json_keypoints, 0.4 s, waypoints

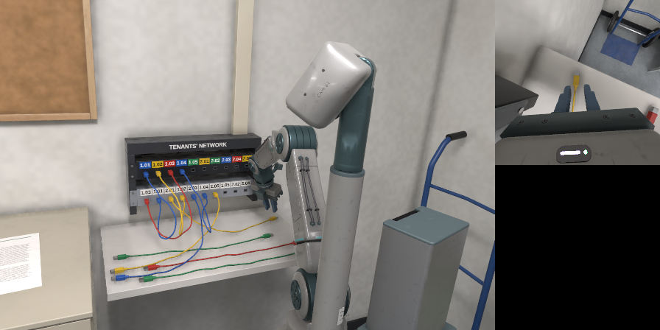R 592 -330 62, 10 -40 -91, -97 -23 0, 25. Base. Camera -416 627 660, 74 -61 -30, -62 -78 5
{"arm": {"points": [580.6, -281.5, 171.3, 614.1, -324.8, 62.2, 570.6, -335.2, 62.1]}, "base": [0.0, 0.0, 0.000]}

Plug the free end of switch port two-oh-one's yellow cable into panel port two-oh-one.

{"arm": {"points": [591.0, -298.7, 125.7, 621.8, -345.0, 17.0, 577.8, -353.1, 17.2]}}
